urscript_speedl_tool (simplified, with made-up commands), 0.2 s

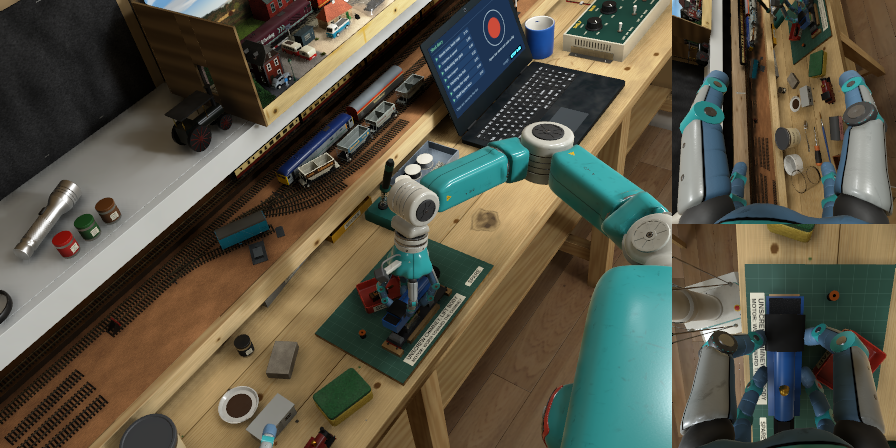R -67 999 807, -19 95 -24, -13 21 97, 46, tips 0 -29 123, 31 0 123, 0 31 123, -30 0 123. L -245 742 349, -7 52 85, 93 34 -14, 126, tips 0 73 123, 73 0 123, 0 -73 123, -73 0 123. Base. Camera 1090, -14 68 72, 98 20 0

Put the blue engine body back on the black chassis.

right: speedl(in_tool([-0.004, -0.005, 0.012, 0.01, -0.01, -0.05]), a=5)
right: rq_move(192)
right: set_thumb([0.000, 0.000, 0.000])
right: set_index([0.000, 0.000, 0.000])
right: set_middle([0.000, 0.000, 0.000])
right: set_ring([0.000, 0.000, 0.000])
left: speedl(in_tool([0.000, 0.000, 0.000, 0.00, 0.00, 0.00]), a=5)
left: rq_move(0)
left: set_thumb([0.000, 0.000, 0.000])
left: set_index([0.000, 0.000, 0.000])
left: set_middle([0.000, 0.000, 0.000])
left: set_ring([0.000, 0.000, 0.000])
set_base([0.000, 0.000, 0.00])
